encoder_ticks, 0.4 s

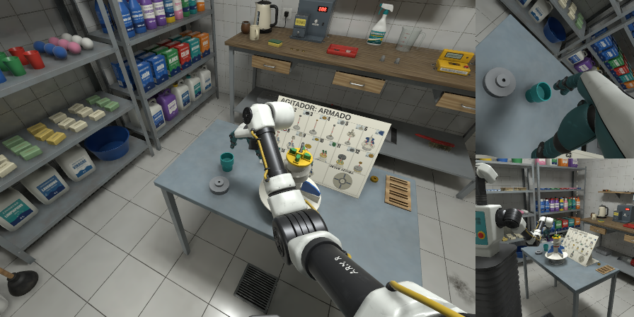R joints 44 7 74 22 -82 -43, 649 -249 192, 13 -15 -98, 77 64 0, 96, tips 15 -9 124, 24 104 125, 6 104 125, -10 40 66, -21 39 59. Torso joints 348. Base. Head -18 42. Camera 90 -29 733, 68 -23 -70, -31 -95 1
2550,2127,2895,2300,1120,1562,96,15,-9,124,24,104,125,6,104,125,-10,40,66,-21,39,59,348,0,0,2048,1844,2527

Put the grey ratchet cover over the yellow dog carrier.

2540,2022,2708,2152,1327,1795,96,15,-9,124,24,103,125,6,103,125,-10,40,66,-21,39,59,348,0,0,2048,1844,2526
